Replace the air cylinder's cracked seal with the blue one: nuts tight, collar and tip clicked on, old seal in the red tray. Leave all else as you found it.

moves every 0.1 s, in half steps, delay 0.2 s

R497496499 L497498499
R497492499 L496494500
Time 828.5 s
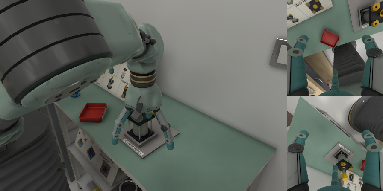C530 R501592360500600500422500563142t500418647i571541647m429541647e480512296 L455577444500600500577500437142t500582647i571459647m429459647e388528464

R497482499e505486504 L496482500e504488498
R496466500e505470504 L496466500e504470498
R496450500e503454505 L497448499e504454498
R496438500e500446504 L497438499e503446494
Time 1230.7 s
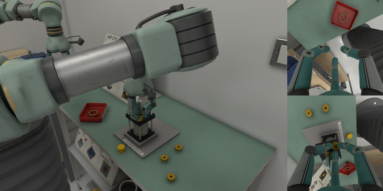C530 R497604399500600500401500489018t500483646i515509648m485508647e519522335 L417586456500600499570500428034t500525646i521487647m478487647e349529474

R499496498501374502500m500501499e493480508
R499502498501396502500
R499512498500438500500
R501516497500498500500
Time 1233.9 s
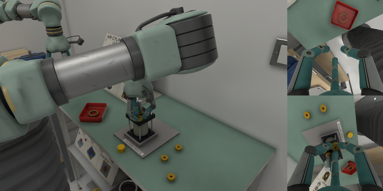C530 R496605399500600500401500511018t500483646i515508646m485509647e519524335 L417586456500600499570500428034t500525646i521487647m478487647e349529474

R498490496m499499501
R498486496500478500500t500501500i497502500
R499488498502436499500i497501500
R499492498502400499500i499500500m502500499
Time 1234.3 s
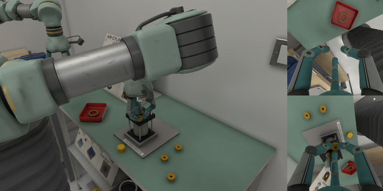C530 R496604399500600500400500508018t500483647i513509647m483508648e519524335 L417586456500600499570500428034t500525646i521487647m478487647e349529474

R498496496502380499500i501499500
R498496496500376500500i502499500
R501496497500374500500
R501502497500396500500
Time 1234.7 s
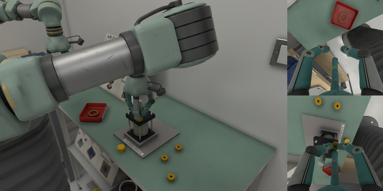C530 R496604399500600500417500445017t500484647i513509647m485508647e518521336 L417586456500600499570500428034t500525646i521487647m478487647e349528474

R501514497500438500500
R499518498500498500500
R499512498500560500500
R500508496500602500500e503514501
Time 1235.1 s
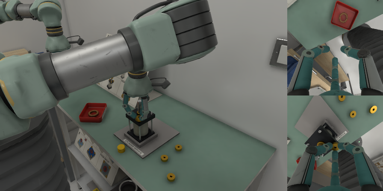C530 R496605399500600500448500415017t500484647i514508647m486508646e518520336 L417586456500600499570500428034t500525646i521487647m478487647e349528474

R500508496500622500500t500499500e503516501
R500508496500628500500e504524500
R500508496500628500500t500500499e504526500
R500502496500606500500m498499501e503518501
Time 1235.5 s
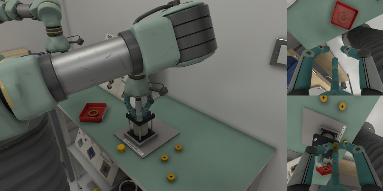C530 R496605399500600501406500465017t500483647i515508646m487509646e519522336 L417586456500600499570500428034t500525646i521487647m478487647e349529474

R500492496498564501500i498501500
R501486497500506500500
R499488498500444500500m498499501
R499492498500402500500
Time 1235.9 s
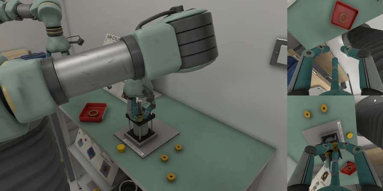C530 R496604399500600500400500507017t500483646i514508647m485508647e519523335 L417586456500600499570500428034t500525646i521487647m478487647e349529474

R498496496500380500500t500500501i501500500m501500500
R498496496500376500500
R498496496502374499500
R499504498500396500500
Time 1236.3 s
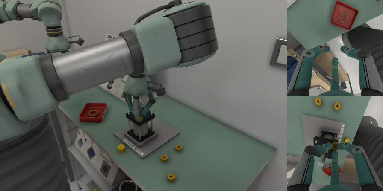C530 R496604399500600500417500445017t500483647i514508646m485508647e518521336 L417586456500600499570500428034t500525646i521487647m478487647e349528474

R499514498500438500500
R499516498500498500500
R500512496500558500500
R500508496500602500500
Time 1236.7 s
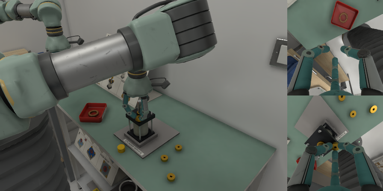C530 R496605399500600500448500415017t500483647i515509646m486508647e518520337 L417586456500600499570500428034t500525646i521487647m478487647e349528474

R500508496500622500500i499500500m499500500
R501508497500628500500t500500499
R500506496500630500500e504524500
R500500496500606500500m498500501
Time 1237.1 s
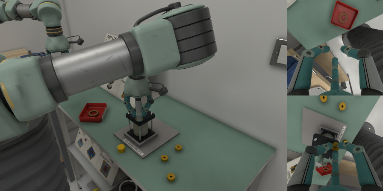C530 R496605399500600500407500464017t500483647i515508646m487508646e519523336 L417586456500600499570500428034t500525646i521487647m478487647e349528474

R500490496500564500500t500501500i498501501
R501488497500504500500
R501488497500444500500
R499492498500402500500
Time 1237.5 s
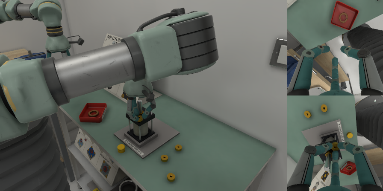C530 R496604399500600500400500507017t500484646i514508647m485509647e519524335 L417586456500600499570500428034t500525646i521487647m478487647e349528474

R498494496500382500500i500500499m501500500
R498496496500376500500
R498498496500374500500
R499504498501396502500i501500500
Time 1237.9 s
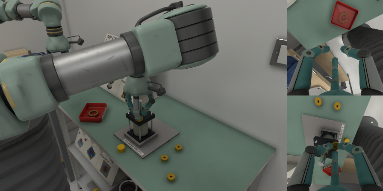C530 R496604399500600500416500445016t500484646i513508646m485509647e519521336 L417586456500600499570500428034t500525646i521487647m478487647e349528474

R499512498501438502500
R501516497500498500500e499510507
R501512497500558500500e500512504
R501508497499600498500t500499501
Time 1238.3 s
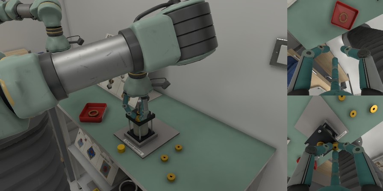C530 R496605399500600500447500415016t500484646i514508646m486509647e518521336 L417586456500600499570500428034t500525646i521487647m478487647e349528474

R501508497500622500500m499499500
R501506497500628500500
R500506496500630500500
R500502496500606500500i499501501
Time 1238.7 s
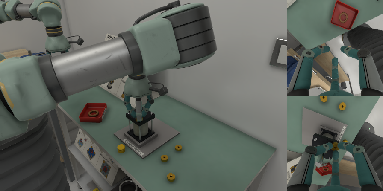C530 R496605399500600500407500464017t500484647i515508646m486509646e519523336 L416586456500600499570500428034t500525646i521487647m478487647e349528474

R500492496500566500500m499498500
R498486496500504500500
R499488498500444500500
R499492498500402500500
